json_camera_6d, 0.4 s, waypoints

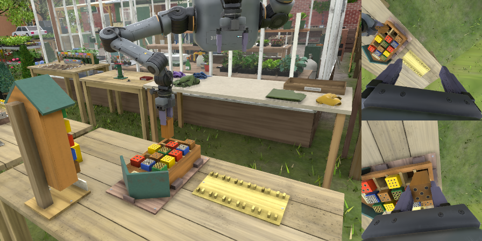R -68 0 1209, 4 93 38, 54 -34 77, 43. L 212 -296 1043, 5 92 38, 100 -6 3, 94. Base. Camera 657, -5 -92 -38
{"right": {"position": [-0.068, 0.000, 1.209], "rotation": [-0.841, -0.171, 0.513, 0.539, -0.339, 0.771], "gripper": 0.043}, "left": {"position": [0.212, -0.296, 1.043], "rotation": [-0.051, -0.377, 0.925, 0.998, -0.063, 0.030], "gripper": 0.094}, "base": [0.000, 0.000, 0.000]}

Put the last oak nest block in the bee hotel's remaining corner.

{"right": {"position": [-0.062, 0.041, 1.229], "rotation": [-0.845, -0.161, 0.510, 0.532, -0.341, 0.775], "gripper": 0.033}, "left": {"position": [0.211, -0.296, 1.043], "rotation": [-0.051, -0.377, 0.925, 0.998, -0.062, 0.030], "gripper": 0.094}, "base": [0.000, 0.000, 0.000]}
